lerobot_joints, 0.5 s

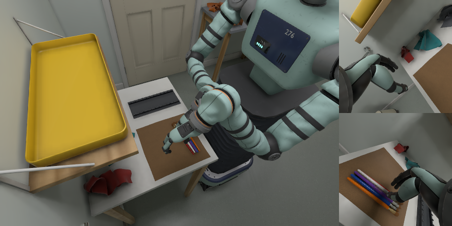R joints 34 14 -60 105 35 -112 106, 389 17 62, 0 0 -100, 100 2 0, 18, tips 13 24 104, 17 54 105, 3 54 105. L joints 34 6 -11 114 50 -133 70, 496 136 220, 1 0 -100, -100 0 -1, 48, tips 13 -8 105, 18 -69 106, 4 -69 105. Torso joints 306. Base. Camera 626 338 709, -26 -54 -80, -92 40 3
{"right_j1.pos": 34.0, "right_j2.pos": 13.6, "right_j3.pos": -60.3, "right_j4.pos": 104.7, "right_j5.pos": 34.9, "right_j6.pos": -112.1, "right_j7.pos": 105.9, "right_grip.pos": 22, "right_thumb_x.pos": 12.6, "right_thumb_y.pos": 23.6, "right_thumb_z.pos": 104.2, "right_index_x.pos": 17.4, "right_index_y.pos": 54.3, "right_index_z.pos": 105.2, "right_middle_x.pos": 3.2, "right_middle_y.pos": 54.3, "right_middle_z.pos": 105.0, "left_j1.pos": 34.0, "left_j2.pos": 6.3, "left_j3.pos": -10.7, "left_j4.pos": 113.7, "left_j5.pos": 49.5, "left_j6.pos": -133.3, "left_j7.pos": 69.7, "left_grip.pos": 60, "left_thumb_x.pos": 12.9, "left_thumb_y.pos": -8.4, "left_thumb_z.pos": 104.6, "left_index_x.pos": 17.7, "left_index_y.pos": -68.9, "left_index_z.pos": 105.6, "left_middle_x.pos": 3.5, "left_middle_y.pos": -69.3, "left_middle_z.pos": 105.3, "t1.pos": 306.2, "forward.pos": 0.0, "left.pos": 0.0, "turn_left.pos": 0.0}

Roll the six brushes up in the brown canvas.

{"right_j1.pos": 32.2, "right_j2.pos": 16.7, "right_j3.pos": -59.4, "right_j4.pos": 109.3, "right_j5.pos": 36.2, "right_j6.pos": -114.4, "right_j7.pos": 107.0, "right_grip.pos": 30, "right_thumb_x.pos": 12.6, "right_thumb_y.pos": 20.6, "right_thumb_z.pos": 104.2, "right_index_x.pos": 17.4, "right_index_y.pos": 57.3, "right_index_z.pos": 105.2, "right_middle_x.pos": 3.2, "right_middle_y.pos": 57.3, "right_middle_z.pos": 105.0, "left_j1.pos": 22.7, "left_j2.pos": 13.7, "left_j3.pos": -20.0, "left_j4.pos": 124.1, "left_j5.pos": 49.4, "left_j6.pos": -129.5, "left_j7.pos": 76.3, "left_grip.pos": 33, "left_thumb_x.pos": 12.8, "left_thumb_y.pos": -18.7, "left_thumb_z.pos": 104.7, "left_index_x.pos": 17.7, "left_index_y.pos": -57.3, "left_index_z.pos": 105.6, "left_middle_x.pos": 3.5, "left_middle_y.pos": -58.2, "left_middle_z.pos": 105.4, "t1.pos": 306.5, "forward.pos": 0.2, "left.pos": 0.1, "turn_left.pos": 0.0}
